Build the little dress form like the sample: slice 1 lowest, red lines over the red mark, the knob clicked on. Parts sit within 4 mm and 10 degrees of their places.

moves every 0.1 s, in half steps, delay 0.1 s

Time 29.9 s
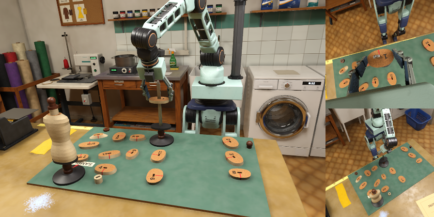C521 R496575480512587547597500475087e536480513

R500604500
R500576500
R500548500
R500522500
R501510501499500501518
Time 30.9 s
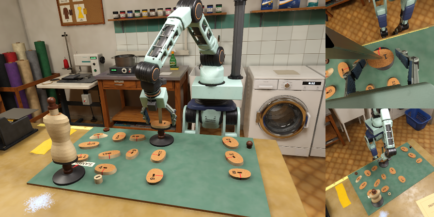C521 R496600481512588547597501475105e532489506

R495488483
R493478463500498500500
R507472442500486500500
R528470429500472500500
R551478437500456500500
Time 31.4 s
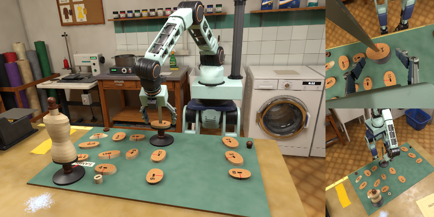C521 R497595471508588547598500482105e533491504

R566492454500444500500e547484490
R574500468500438500500
R576506480500438500500
R577510487500440500500
R577512493500440500497
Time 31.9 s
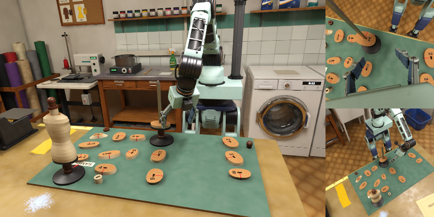C521 R516594461483588545593500536105e546487501

R577514498499440499497
R578516503499438499500
R575518505500440500500e539474522
R576522510501440499500
R574524511501440499500
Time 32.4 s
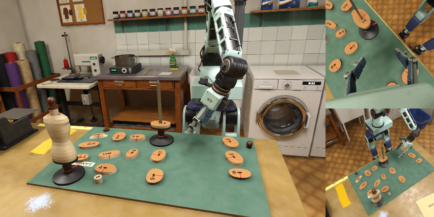C521 R537599461461588527558500582102e560478506

R574526511500440500500
R574528511500440500500
R574530511500440497500
R577536511500448497500
R579538510500458500500e534508493
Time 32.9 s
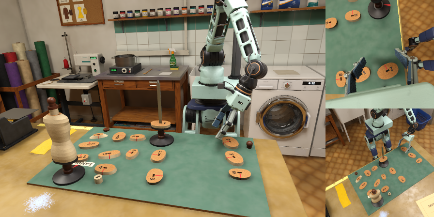C521 R558607465453588502503500600102e571474511

R563532507500474500500
R541522506501488499500
R518510502
hold
R500500500
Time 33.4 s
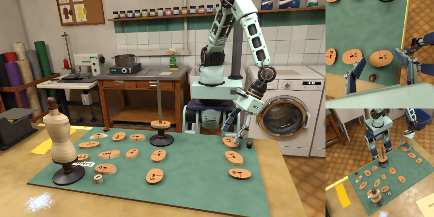C521 R570613466453588494486499599102e578476509

hold
R499502501
R500512500
R500524500
R499528499
R500524500
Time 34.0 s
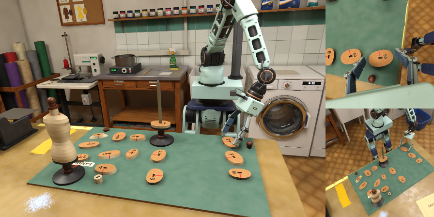C521 R570617467453588495486499599102e579478506

R500514500
hold
R500500500
R500498500500500500478
hold
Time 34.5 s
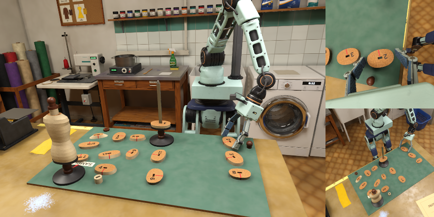C521 R570619466453588494486499599102e580480505

R500500500
hold
hold
hold
hold
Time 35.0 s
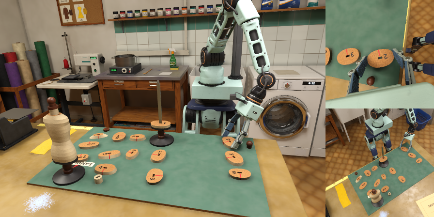C521 R570619466453588494486499599087e580479505

R500500500500500500490
hold
hold
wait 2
R500482500
R497460500500502500500
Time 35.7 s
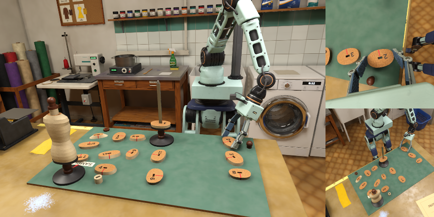C521 R570619466453588494486499599087e580479505

R480432499500510500500
R463412495500518500500
R451406496500534500500
R444406497500550500500
R445416496501558501500
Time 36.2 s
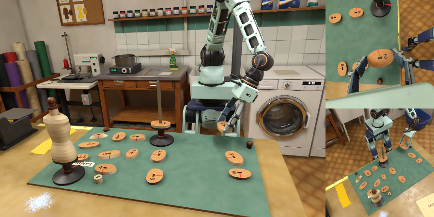C521 R560595466454589505511500599087e572469519

R442418496501560501500e470494508
R441424497501558501500
R439424498500558500500
R439426498501558501500
R438426500501560501500
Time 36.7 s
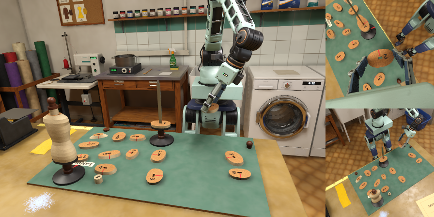C521 R544573465464588530563499578087e564468520

R436430501501558501500
R435430502501558501500
R433432504501558501500
R430434506501560501500
R427438512501558501500
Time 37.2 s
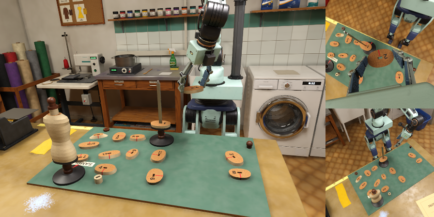C521 R528555465483588544593499537087e558470518

R424444517501558501500
R421454526501558501500
R413464535501556501500e442518498
R415488549501542501500
R425508554500528500500
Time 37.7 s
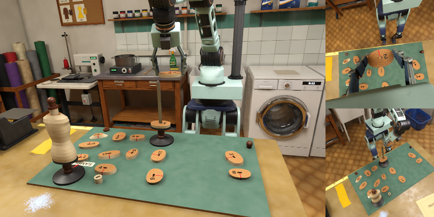C521 R506542472508588547599500484087e545475515

R451516541500514500500
R472516525501504501500
R489510512
hold
hold
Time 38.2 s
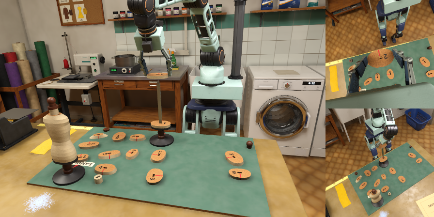C521 R496545481512588546597500475087e540475518

hold
R499512499
R499522499
R500526500
R500524500
R501516499
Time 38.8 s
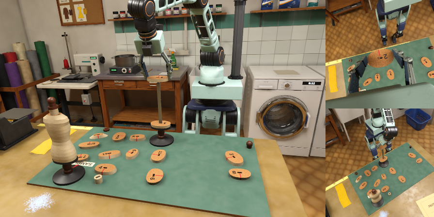C521 R496549481512588546597500475087e540475518

R503508500
R503504500
hold
R500502500
R499504501
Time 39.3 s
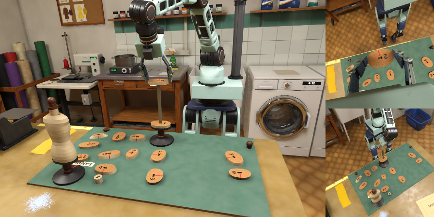C521 R496552480512588546597500475087e540475518

hold
hold
hold
R500518500
R500540500
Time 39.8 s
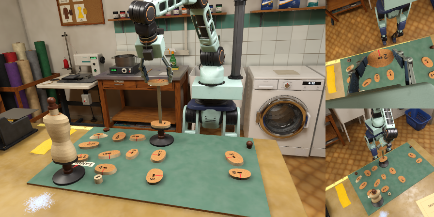C521 R496552480512588546597500475087e540475517

R500572500
R500600500
R500612500
R500614500e480528478
R500608500
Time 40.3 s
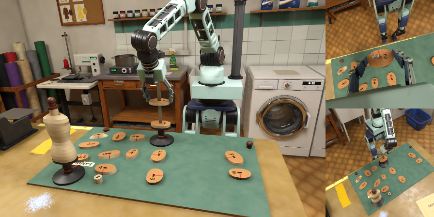C521 R496577480513587547597500475087e537480513

R499598501
R500572500
R500542500
R501520501
R500510500499500501518
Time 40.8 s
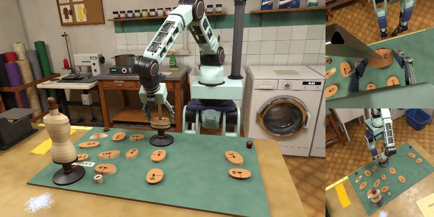C521 R496597481512588546597500475087e533487507

R500504500500500500500
hold
hold
hold
hold
R497492481
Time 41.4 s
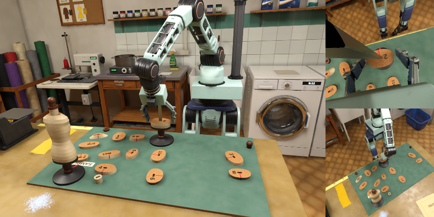C521 R496597481512588546597500475105e533488506

R492484459500498500500
R499480431500484500500
R513478413500468500500
R534488418500452500500
R553500436500442500500e545502478
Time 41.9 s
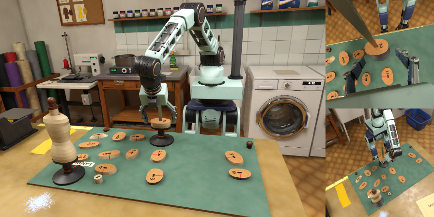C521 R496593467507588547599499487105e535493501

R566510454499438501500e553484490
R568514465499438501500e554476497
R572516470500436500500
R572516473500438500497
R574518474500440500500
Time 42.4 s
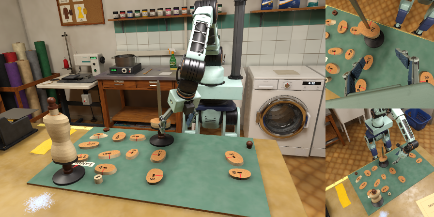C521 R516596453477588542587499550105e552489498

R575520476500440500500
R575520476499440499500
R574518474499438499500e538482512
R575518473500438500500e535486509
R574520471500438500500e534488507
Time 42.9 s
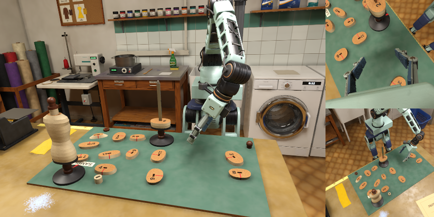C521 R534601447459588524549499587102e562485499

R575522473500438500500
R574524474499440499497
R581530473499446499500
R583536476500456500500
R564534485500472500500
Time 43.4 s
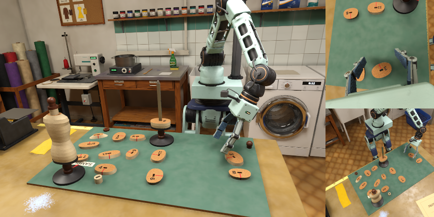C521 R556607439453588498494499600099e572483501

R538526495
R514514501
R504504499499500499500
hold
hold
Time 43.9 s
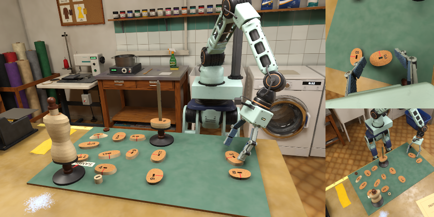C521 R566613437454588492481500598100e577486498

R499512499
R499526499
R500530500
R500524500e496516487
R500512500
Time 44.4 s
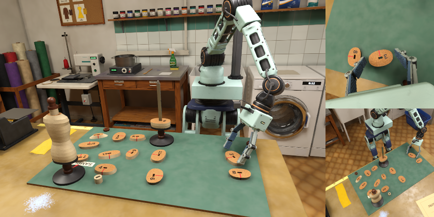C521 R565618437454588492481500598100e578488496

hold
hold
R500500500500500500479
hold
hold
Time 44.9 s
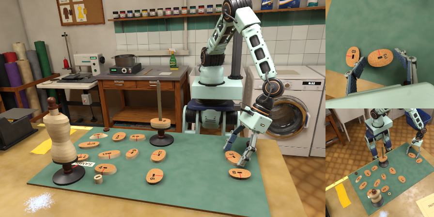C521 R565619437454588491481500598096e577490496

hold
hold
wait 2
R500500500500500500490
hold
hold
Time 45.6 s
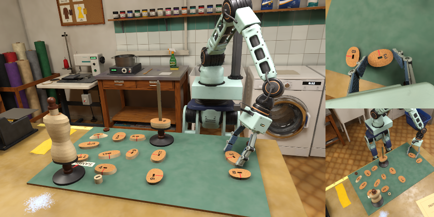C521 R565619437454588491481500598086e577490495

hold
hold
R500480500
R496458501500502500500
R481432509500510500500
R462412515500520500500
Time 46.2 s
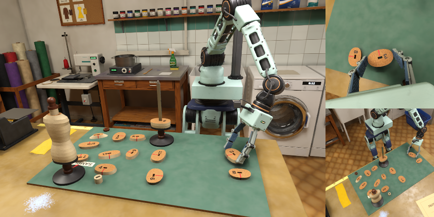C521 R565615437454588491482500598086e577487498

R451404520501536499500
R445406523501552499500
R445414523501558501500
R446420524501560501500
R446422524501560501500e471494507
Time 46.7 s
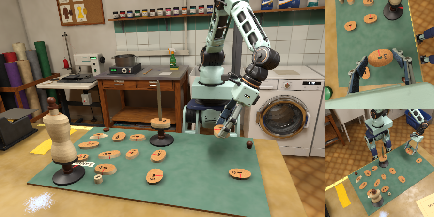C521 R551588443455588511524500597086e569477508

R442422525501560501500
R439426528501560501500
R442428528500560500500
R440428530500560500500
R437428532501560501500
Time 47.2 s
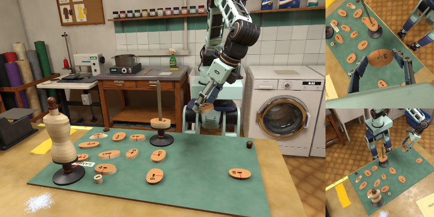C521 R535567450468589534573500568086e561475510

R434432535503560500500
R433438536503558500500
R431444540501558501500
R430448545501558501500
R425454551501560501500
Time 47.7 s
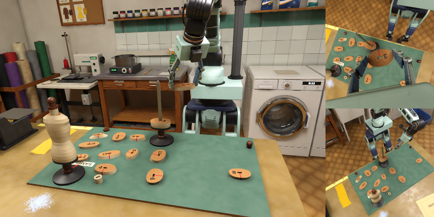C521 R519551459489588546597500523086e553476510

R423466558500558500500
R424484566500546500500
R433500566501530501500
R456512553503516500500e477492526
R480516532
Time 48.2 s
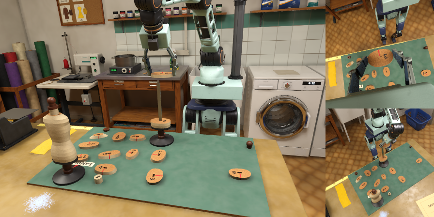C521 R499543476511588546597500476086e542476515

R495510515
hold
R500500500
hold
R499502499
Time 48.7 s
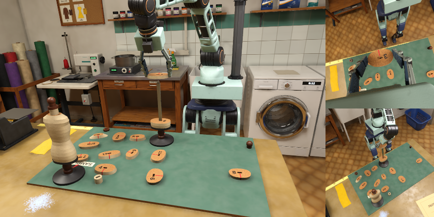C521 R496546480512588547597500475086e541475517

R499510499
R499520501
R499526501
R500524500
R501516499499500501500
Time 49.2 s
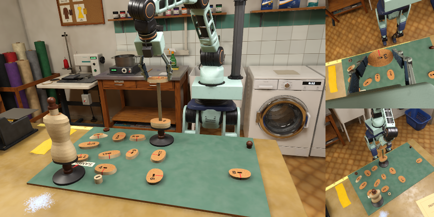C521 R496550480512588547597500475086e540475517

R501508499
R501504499
hold
R500502500
hold
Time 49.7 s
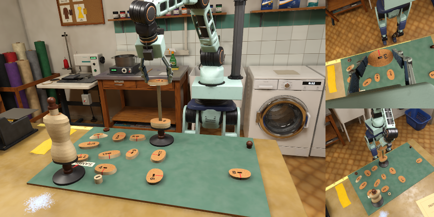C521 R496552480512588546597500475086e541475517

R500502500
hold
R500500500
hold
R500502500
R500516500
R500536500
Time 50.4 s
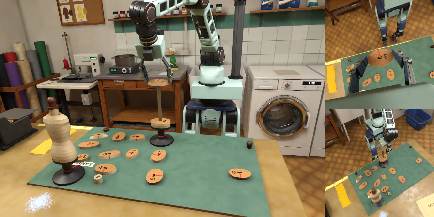C521 R496553480512588546597500475086e540475517

R500566500
R500592500
R500606500
R500608500
R500602500e480528478
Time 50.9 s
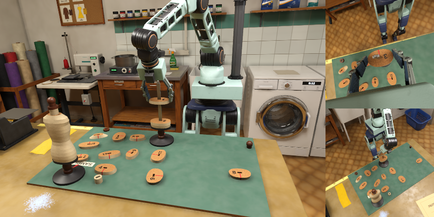C521 R496579480512588547597500475086e538481511

R500588500
R500562500
R500538500
R500520500
R500510500500500500519
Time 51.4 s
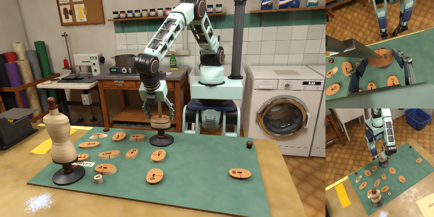C521 R496594480512588546597500475086e535486507

hold
hold
hold
hold
hold
hold
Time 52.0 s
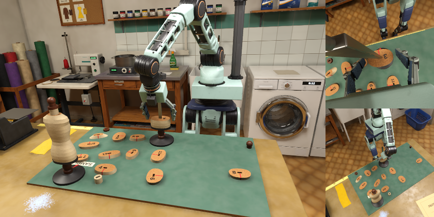C521 R496595480512588546597500475105e535487506

hold
R497494484
R489488464500498500500
R476484438500486500500
R464482422500470500500
R457490423500456500500
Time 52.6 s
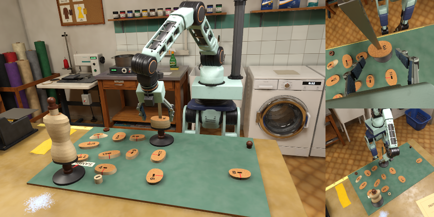C521 R492592470508588547598500482105e534491503

R451500434500446500494
R446510443499442501500
R443516446499442501484
R442520450499442501500
R439524453499442501484
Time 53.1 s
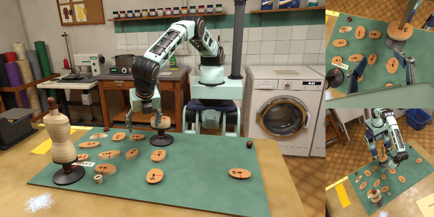C521 R478593453485588545595499533089e532505494

R440524452499442501500
R442524450500442500484
R443522446500442500500e486524499
R446522446499442501493e483516502
R446524446499442501500
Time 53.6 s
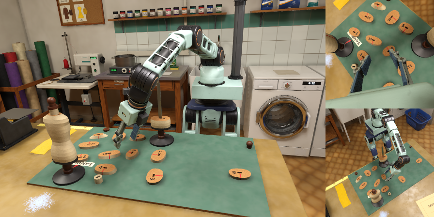C521 R463600439465588531564499577066e530514491

R443532449499442501500
R440540460499450501500
R440546476497460500500
R454540488497474500500
R469528498
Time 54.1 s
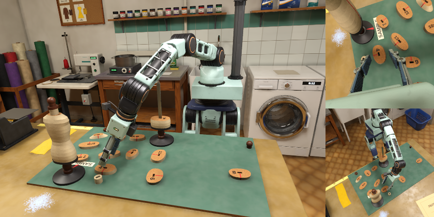C521 R447610429455589512524499597065e524521492

R486514499
hold
hold
hold
R499514501
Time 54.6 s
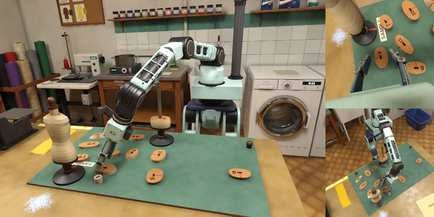C521 R445613429455588510521500598065e521524492

R499526501500502500500
R499530501
R500524500500502500500
hold
R500504500
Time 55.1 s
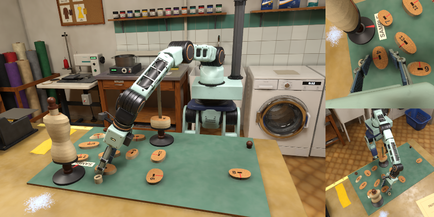C521 R444619429455589511523499597065e521528491

hold
R500500500500500500479
hold
hold
hold
hold
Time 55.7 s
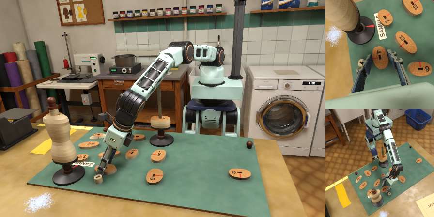C521 R444619429455589511523500597053e521529491

hold
hold
hold
R500480500
R504458502
R522430510
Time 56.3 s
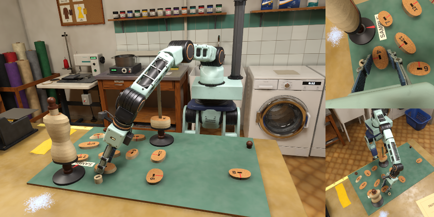C521 R444616429455588511523500597052e521527492

R540410520
R554396527
R559396530
R561398531e535406541
R564400532501500499500
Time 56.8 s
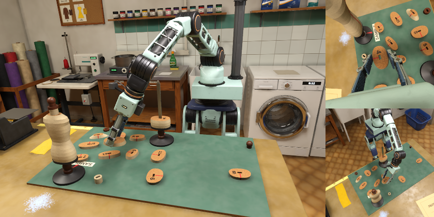C521 R459587436454588510522500598052e531496501

R564402532501490499500
R562406530501476499500
R554422527501460499500
R543436523501446499500
R533448519501440499500
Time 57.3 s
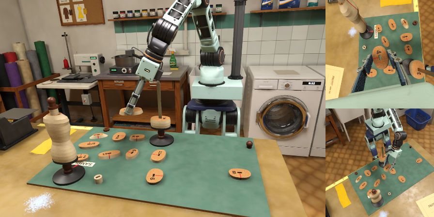C521 R473566443453588499498500600052e541476516

R532452514501440499500
R532454514501440499500
R532456514501440499500
R532458517500438500500
R533458519500438500500
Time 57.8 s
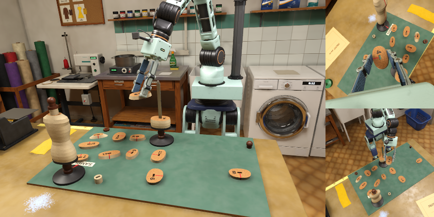C521 R482553447461588474443500582052e547463538

R532458517500440500500
R533456516501438499500
R533458519501438499500
R533458519500440500500
R536460522500438500500
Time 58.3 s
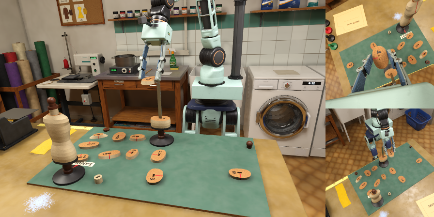C521 R492540453484588456406500533052e553458554

R537462523501438499500
R536462524501438499500
R536464524501438499500
R537466529500436500500
R534472534500438500500
